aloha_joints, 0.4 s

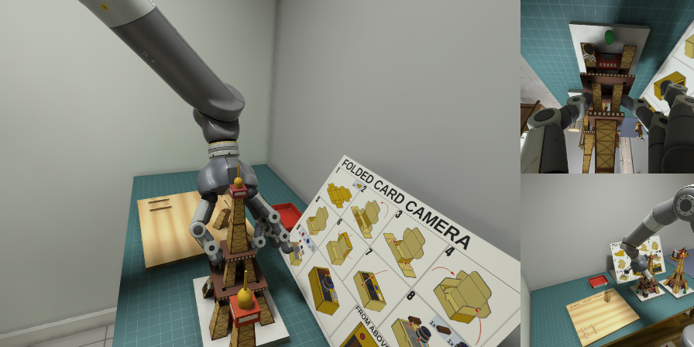R joints -24 34 -8 103 -46 64 16, 590 33 137, 3 -48 -88, 100 5 0, 43, tips 0 -35 176, 30 95 176, 0 31 178, -30 95 176. Torso joints 753. Base. Camera 503 -371 480, 28 87 -40, 96 -28 5
[-0.416, 0.594, -0.139, 1.791, -0.808, 1.115, 0.282, 0.28, 0.000, -0.035, 0.176, 0.030, 0.095, 0.176, 0.000, 0.031, 0.178, -0.030, 0.095, 0.176, 0.753, 0.000, 0.000, 0.000]

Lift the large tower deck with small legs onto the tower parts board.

[-0.454, 0.595, -0.128, 1.757, -0.809, 1.175, 0.283, 0.18, 0.000, -0.023, 0.173, 0.030, 0.095, 0.176, 0.000, 0.011, 0.172, -0.030, 0.095, 0.176, 0.753, 0.000, 0.000, 0.000]
